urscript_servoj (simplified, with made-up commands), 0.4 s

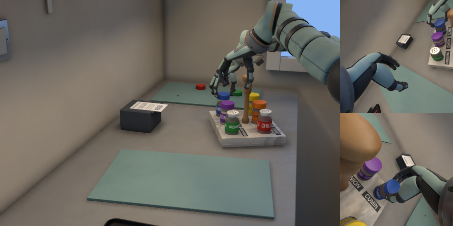R joints 99 63 -70 82 107 -69 34, 663 -182 112, 0 -1 -100, 87 49 0, 40, tips 13 13 105, 21 65 105, 4 65 105. L joints 118 64 -71 97 113 -92 75, 583 120 239, 1 -1 -100, -97 26 -1, 47, tips 13 -10 104, 20 -69 105, 6 -69 106. Torso joints 157. Base. Camera 452 1140 530, 28 -90 -35, -96 -29 -1
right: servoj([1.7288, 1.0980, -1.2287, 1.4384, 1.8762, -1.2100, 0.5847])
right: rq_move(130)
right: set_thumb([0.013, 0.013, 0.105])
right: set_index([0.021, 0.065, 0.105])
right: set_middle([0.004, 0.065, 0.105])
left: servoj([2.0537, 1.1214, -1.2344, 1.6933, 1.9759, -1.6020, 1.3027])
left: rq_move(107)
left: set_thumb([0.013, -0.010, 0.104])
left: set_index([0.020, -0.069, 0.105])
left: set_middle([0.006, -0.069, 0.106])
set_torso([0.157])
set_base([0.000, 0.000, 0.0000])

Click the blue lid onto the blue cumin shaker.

right: servoj([1.7025, 1.0859, -1.2314, 1.4345, 1.8485, -1.1825, 0.5781])
right: rq_move(183)
right: set_thumb([0.016, 0.045, 0.095])
right: set_index([0.019, 0.049, 0.102])
right: set_middle([0.005, 0.050, 0.101])
left: servoj([2.0524, 1.1183, -1.2348, 1.6879, 1.9749, -1.6012, 1.2996])
left: set_index([0.020, -0.068, 0.105])
left: set_middle([0.006, -0.070, 0.106])
set_base([0.000, 0.000, 0.0002])
